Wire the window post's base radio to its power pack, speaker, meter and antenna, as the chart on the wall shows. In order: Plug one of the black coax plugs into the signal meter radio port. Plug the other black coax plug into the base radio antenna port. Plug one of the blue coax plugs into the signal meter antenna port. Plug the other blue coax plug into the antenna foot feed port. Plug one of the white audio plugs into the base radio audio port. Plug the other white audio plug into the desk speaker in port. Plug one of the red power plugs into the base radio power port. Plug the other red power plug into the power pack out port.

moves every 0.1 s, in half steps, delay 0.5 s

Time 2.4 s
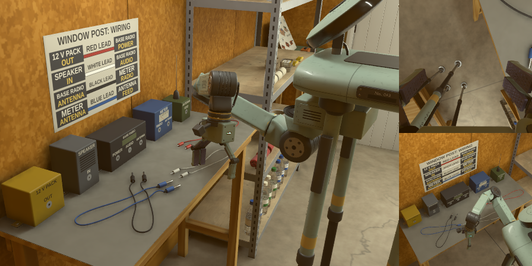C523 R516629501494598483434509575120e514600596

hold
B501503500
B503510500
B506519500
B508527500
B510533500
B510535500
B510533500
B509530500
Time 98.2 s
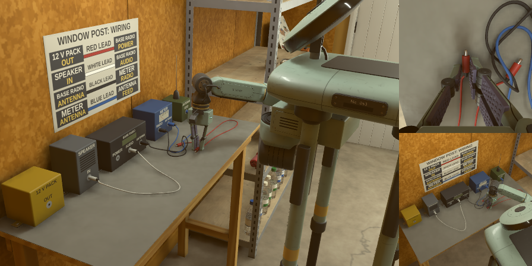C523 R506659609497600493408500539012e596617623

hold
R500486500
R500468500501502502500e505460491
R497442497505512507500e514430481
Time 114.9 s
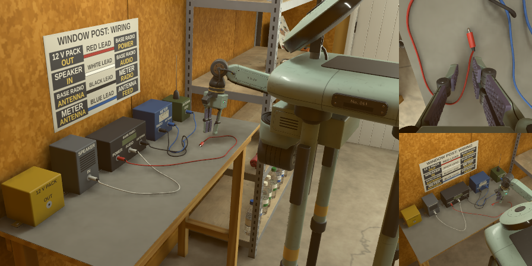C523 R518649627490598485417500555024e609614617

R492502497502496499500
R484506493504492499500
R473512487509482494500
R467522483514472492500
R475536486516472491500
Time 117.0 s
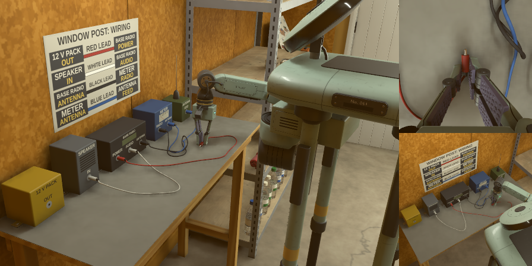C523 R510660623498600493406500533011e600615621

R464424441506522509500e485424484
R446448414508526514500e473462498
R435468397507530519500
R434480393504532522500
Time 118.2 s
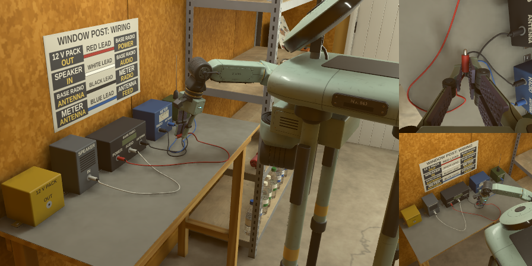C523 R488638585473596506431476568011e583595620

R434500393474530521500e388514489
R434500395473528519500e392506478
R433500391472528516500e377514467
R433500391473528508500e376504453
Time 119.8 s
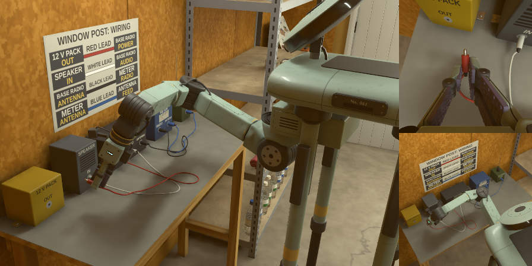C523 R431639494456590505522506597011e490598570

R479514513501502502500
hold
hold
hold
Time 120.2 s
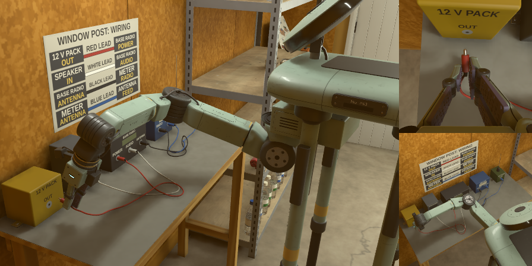C523 R416649485462591517540500592011e484602554

R501500502498500494500
R499500503494502485500
R496498501490502480500
R494498502489502478500
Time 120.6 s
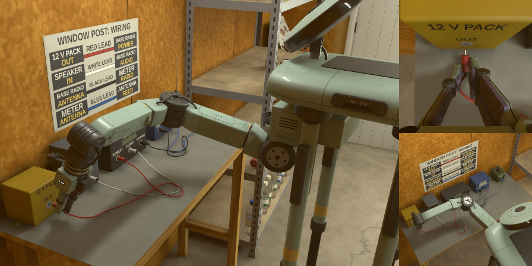C523 R412652487461591517542500591011e483603554

R495498504489504478500
R494500502489504478500
R494500502489502478500
R494500502489502478500
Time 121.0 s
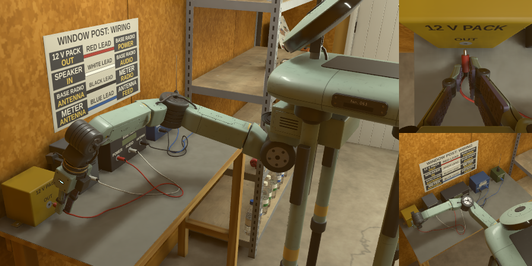C523 R412652488468593515543500590011e483604552

R493498505491502484500
R493498503496502491500
R493500503
R491500504
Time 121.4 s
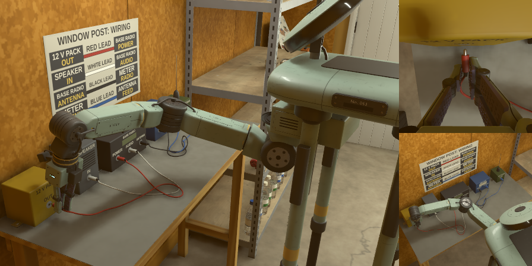C523 R411651488484598508545500590011e481607548

R491500506
R490500506
R488502507
R486502508
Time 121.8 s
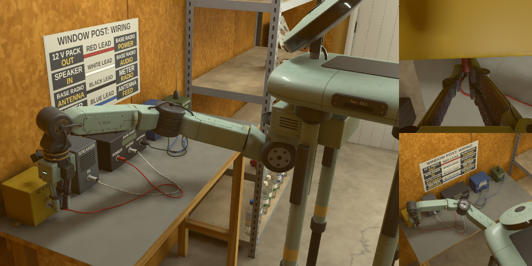C523 R410651489494600503546500589011e481608544

R484502509
R483502511
R483502511
hold
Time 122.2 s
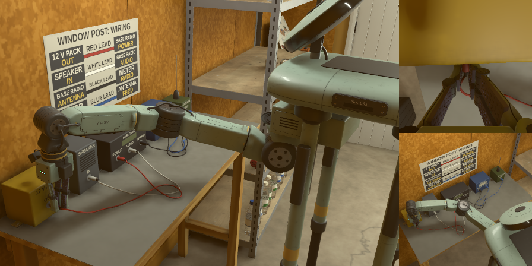C523 R409651489495600503545499589011e481608543

R488502507
hold
hold
R495502504
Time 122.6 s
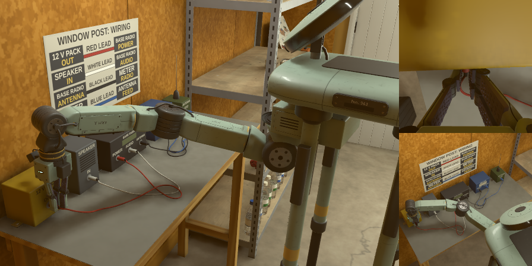C523 R407651490495600503545499589011e481608542

R501502502
R503502501
hold
hold
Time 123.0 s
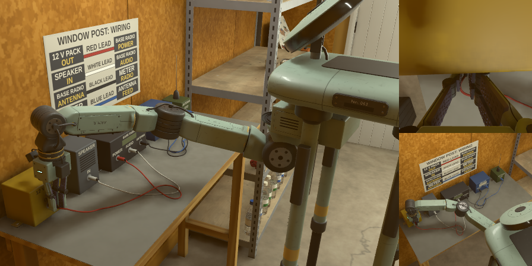C523 R407651490496600503545499589011e481608541

R503500501500500500513
hold
hold
hold
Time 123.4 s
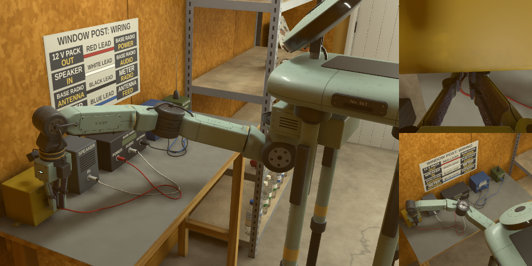C523 R407651490494600503545500589011e481608543

hold
hold
R500498500
R504486499
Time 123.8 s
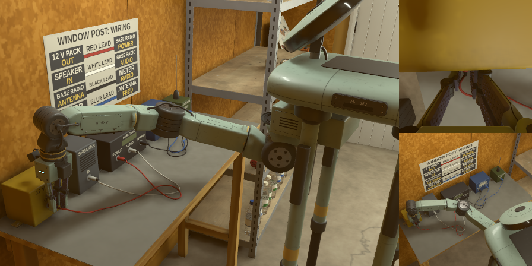C523 R408651490493600503545500589023e481608544

R509468496501498502540
R519446493504490511540
R526430494509480522540
R533434502513470533540
R539446510514462542534
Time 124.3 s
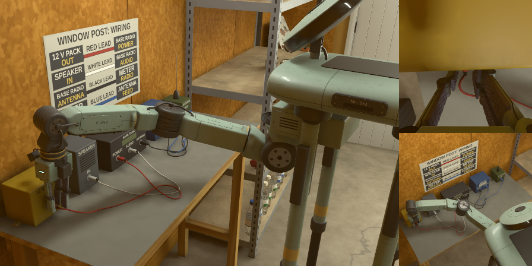C523 R408650490494600503545500589024e481608544

R542460520512460547500e540470605
R546470525508458548500e539500614
R549476526504456548500e541524619
R549478526500456549500e549532618
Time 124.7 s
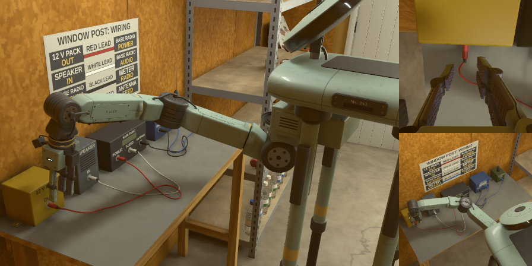C523 R413637489477597507532501595047e484599552

R550480528497460546500
R547482526496466538500
R539486521496474527500
R527490515496484517500
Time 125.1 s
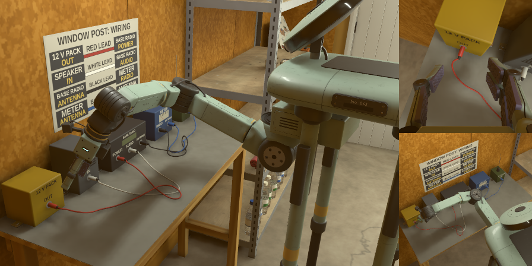C523 R423630494443582501502500600072e493597575

R513496506497492508500
hold
R500502500
hold
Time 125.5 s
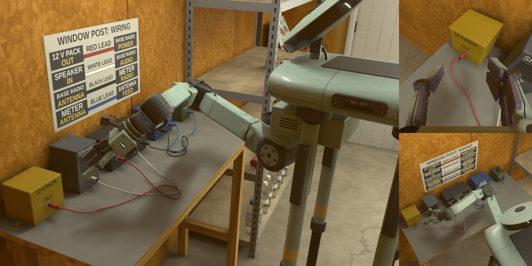C523 R433626500423561482477499597072e505604596

hold
hold
hold
hold
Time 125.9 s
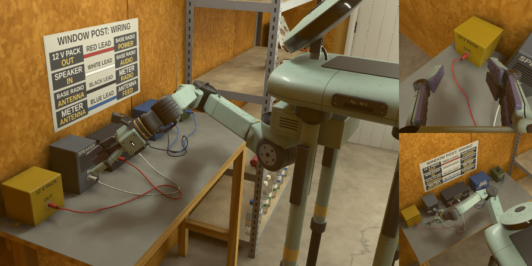C523 R434625500422558478473500596072e507606599

hold
hold
hold
hold
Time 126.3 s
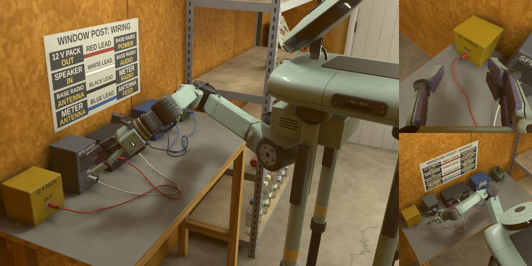C523 R434625500422558478473500596072e507606599

hold
hold
hold
hold
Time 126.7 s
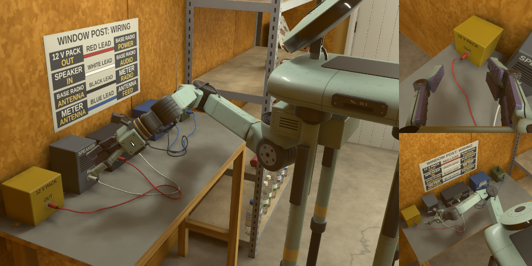C523 R434625500422558478473500596072e507606599

done
